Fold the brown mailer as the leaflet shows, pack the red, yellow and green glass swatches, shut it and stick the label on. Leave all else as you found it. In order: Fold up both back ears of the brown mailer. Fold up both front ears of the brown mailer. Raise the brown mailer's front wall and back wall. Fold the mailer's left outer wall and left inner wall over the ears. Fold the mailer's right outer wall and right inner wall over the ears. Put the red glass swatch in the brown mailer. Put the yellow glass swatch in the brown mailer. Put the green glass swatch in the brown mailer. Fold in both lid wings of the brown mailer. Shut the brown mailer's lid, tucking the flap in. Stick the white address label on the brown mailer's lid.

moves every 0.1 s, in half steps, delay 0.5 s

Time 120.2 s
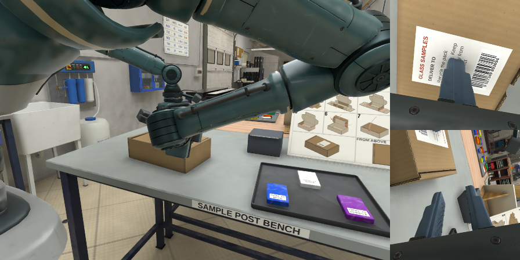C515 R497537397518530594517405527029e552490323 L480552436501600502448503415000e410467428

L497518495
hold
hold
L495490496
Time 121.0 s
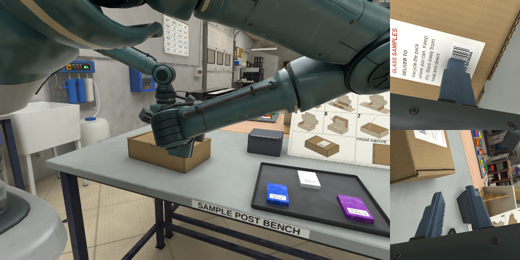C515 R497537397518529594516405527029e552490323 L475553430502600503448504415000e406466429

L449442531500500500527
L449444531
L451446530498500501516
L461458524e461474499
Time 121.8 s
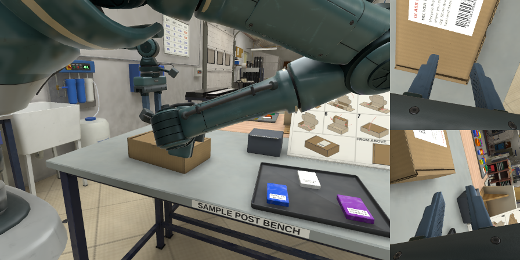C515 R497537397518529594516405527029e552490323 L459529439502600502448503415050e387452433

hold
hold
hold
hold
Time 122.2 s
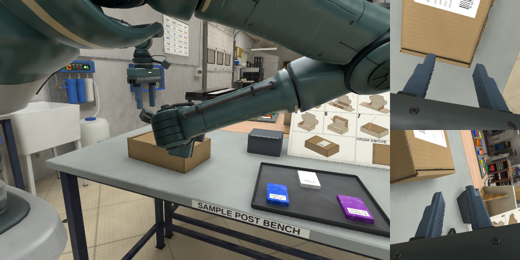C515 R497537397518529594516405527029e552490323 L456526441502600502448502415050e383449433

hold
hold
hold
hold
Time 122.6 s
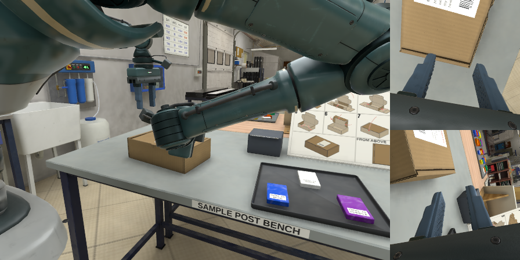C515 R497537397518529594516405527029e552490323 L456526441502600502448502415050e384449433

hold
hold
hold
hold
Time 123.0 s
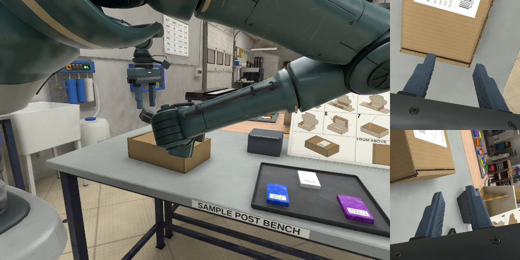C515 R497537397518529594516405527029e552490323 L456526441502600502448502415050e384449433

done
